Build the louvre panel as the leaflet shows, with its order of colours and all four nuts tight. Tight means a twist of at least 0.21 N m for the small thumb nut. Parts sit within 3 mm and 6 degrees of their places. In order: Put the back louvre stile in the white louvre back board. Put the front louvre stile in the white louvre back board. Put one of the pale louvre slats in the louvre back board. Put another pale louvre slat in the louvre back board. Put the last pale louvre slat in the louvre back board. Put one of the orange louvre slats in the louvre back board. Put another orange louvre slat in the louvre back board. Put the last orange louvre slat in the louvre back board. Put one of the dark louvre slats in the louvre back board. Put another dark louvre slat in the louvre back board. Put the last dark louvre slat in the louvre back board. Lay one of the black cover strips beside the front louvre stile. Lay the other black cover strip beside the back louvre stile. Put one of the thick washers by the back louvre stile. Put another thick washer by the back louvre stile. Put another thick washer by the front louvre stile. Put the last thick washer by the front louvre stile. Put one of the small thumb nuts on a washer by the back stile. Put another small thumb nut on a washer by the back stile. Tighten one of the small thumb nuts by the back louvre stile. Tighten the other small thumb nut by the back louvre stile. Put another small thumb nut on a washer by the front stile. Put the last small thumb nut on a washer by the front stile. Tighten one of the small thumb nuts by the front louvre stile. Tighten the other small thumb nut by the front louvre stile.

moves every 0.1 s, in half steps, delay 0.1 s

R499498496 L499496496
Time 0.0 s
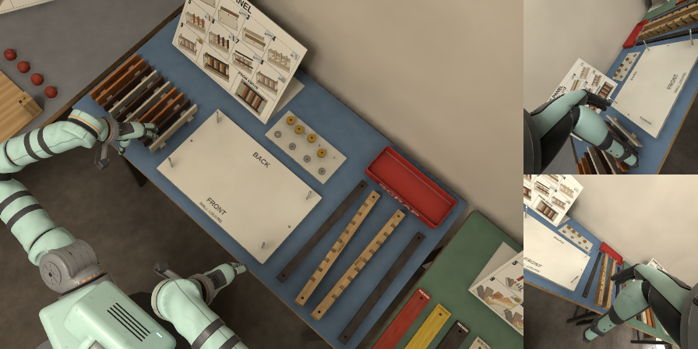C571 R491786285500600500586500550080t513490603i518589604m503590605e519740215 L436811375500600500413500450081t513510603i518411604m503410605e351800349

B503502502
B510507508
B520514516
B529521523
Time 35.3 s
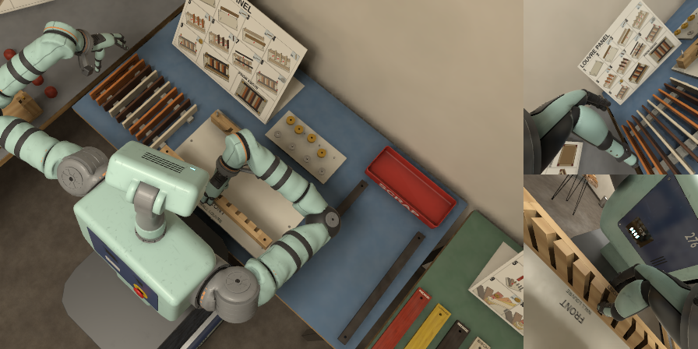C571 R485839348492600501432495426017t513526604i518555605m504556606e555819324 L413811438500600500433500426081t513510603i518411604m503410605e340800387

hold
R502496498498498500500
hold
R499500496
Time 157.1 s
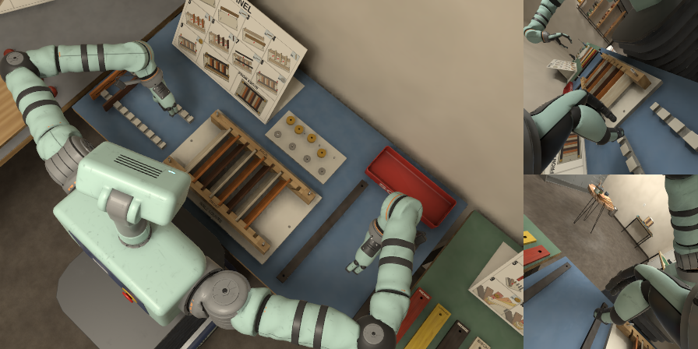C571 R576815300500600500433500426035t513515604i518563605m503563606e566760252 L447843415501600500426501567006t512474605i513448605m505463562e362786412

L418498568
L418500568
L418500568
L419502565500500500500
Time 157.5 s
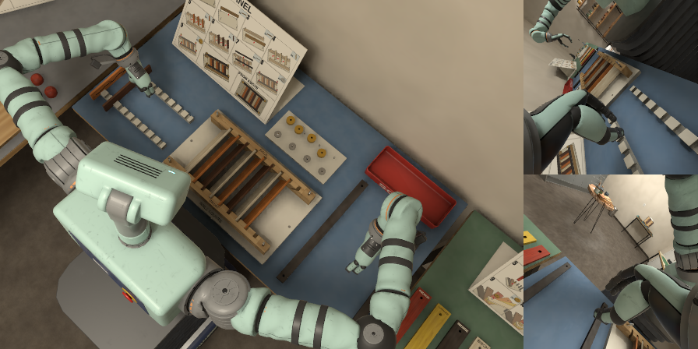C571 R576815300500600500433500426035t513515604i518563605m503563606e566760252 L429843430501600500426501567006t512474605i513448605m505463562e357778408

L431522553497502496500
L447542541495502495500
L468544525495500495500
L487536507495500495500
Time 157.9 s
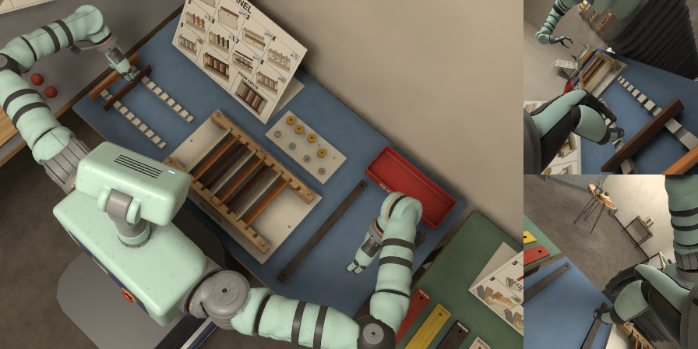C571 R576815300500600500433500426035t513515604i518563605m503563606e566760252 L414848443504600497426505567006t512474605i513448605m505463562e356783407

L496520499
hold
hold
hold
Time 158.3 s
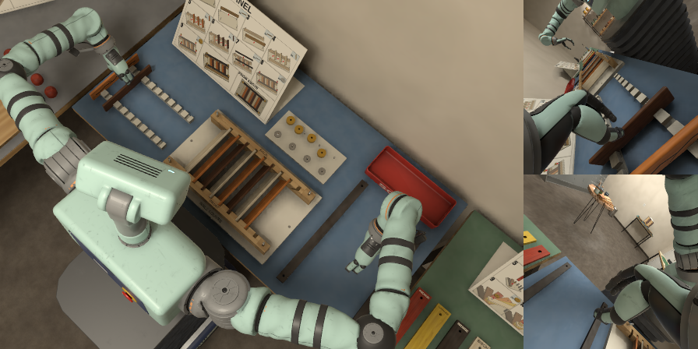C571 R576815300500600500433500426035t513515604i518563605m503563606e566760252 L413854444507600494426509567006t512474605i513448605m505463562e357788408

L498498498
hold
L500502498
L501512496500498500500
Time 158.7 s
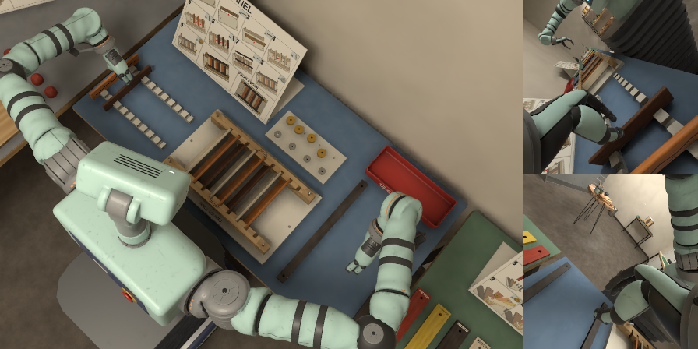C571 R576815300500600500433500426035t513515604i518563605m503563606e566760252 L413854444506600495426508567006t512474605i513448605m505463562e357788408

L501518496
L499522496
L500522498
L500518498
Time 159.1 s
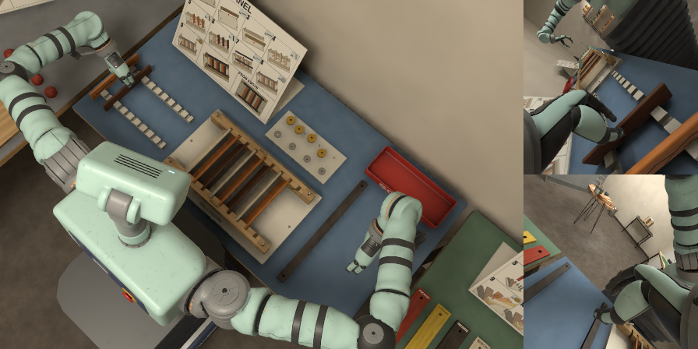C571 R576815300500600500433500426035t513515604i518563605m503563606e566760252 L413858443506600495426508567006t512474605i513448605m505463562e357791407

L500512498
hold
hold
Lt500496500i500502500
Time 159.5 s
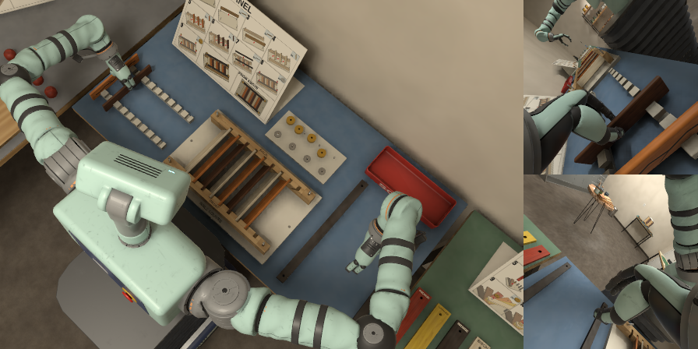C571 R576815300500600500433500426035t513515604i518563605m503563606e566760252 L413861444506600495426508567006t512474605i513448605m505463562e358794408

Lt500494500i500504501
hold
Lt500494500i501505500
Lt500494500i501508499
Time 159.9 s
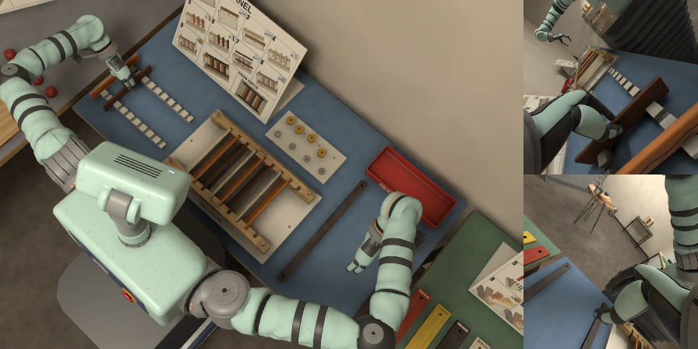C571 R576815300500600500433500426035t513515604i518563605m503563606e566760252 L413861444506600495426508567000t513470605i513450606m505463562e358793408

Lt500496498i501506498
Lt501493497i501508497m500500497
hold
hold
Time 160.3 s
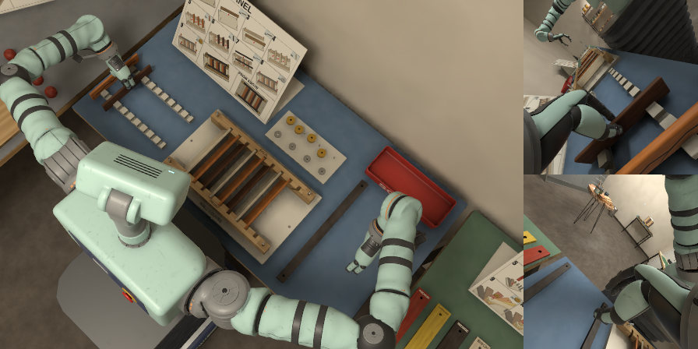C571 R576815300500600500433500426035t513515604i518563605m503563606e566760252 L413861444506600495426508567000t512469605i513452606m505463562e358793408

Lm501500497
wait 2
Lm500500497
hold
L501496496
hold
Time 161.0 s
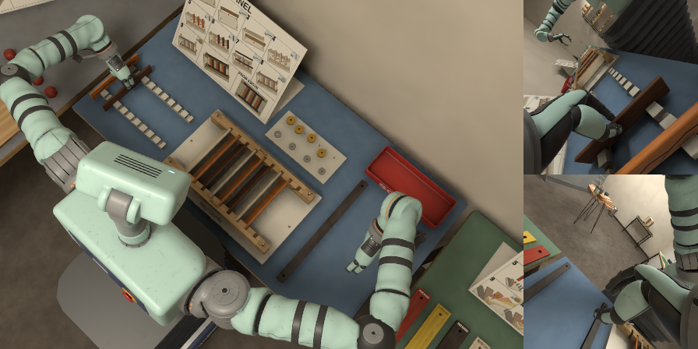C571 R576815300500600500433500426035t513515604i518563605m503563606e566760252 L413861444506600495426508567000t513469605i513452606m506463557e358793408

hold
hold
L500480498
L500458498
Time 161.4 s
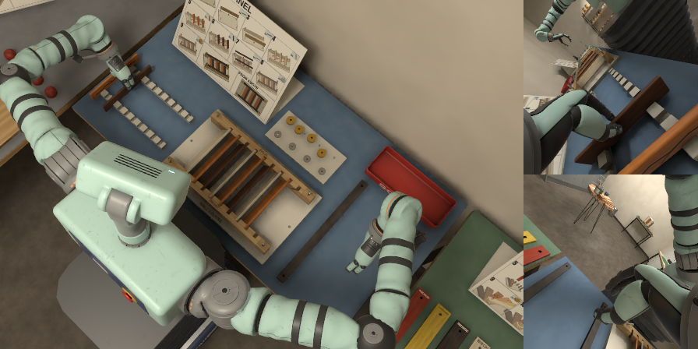C571 R576815300500600500433500426035t513515604i518563605m503563606e566760252 L413861443506600495426508567000t513469605i513452606m506463555e357793407

L497430496e489464496
L499408496e486462491
L505400493e488468490
L513404485500500502500e490478492
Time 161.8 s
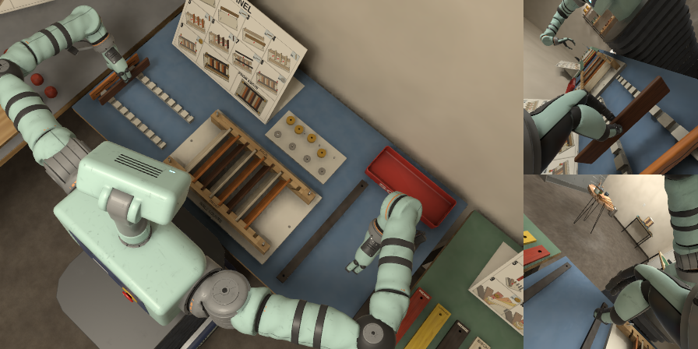C571 R576815300500600500433500426035t513515604i518563605m503563606e566761252 L413847443506600495426508567000t513469605i513452606m506463555e355786406

L536434464503500504500e490500492
L558464445505500505500e500504500
L572482434506500507500
L577490427506500509500
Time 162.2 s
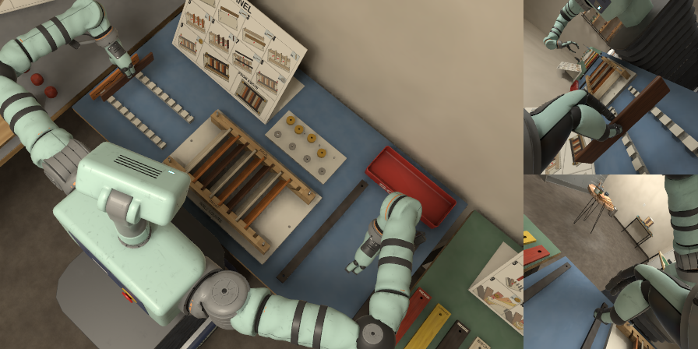C571 R576815300500600500433500426035t513515604i518563605m503563606e566761253 L421833436503600498426504567000t513469605i513452606m506463555e353783405

L579496425506500507500
L579496427507500507500
L579498427507500507500
L581498424507500507500
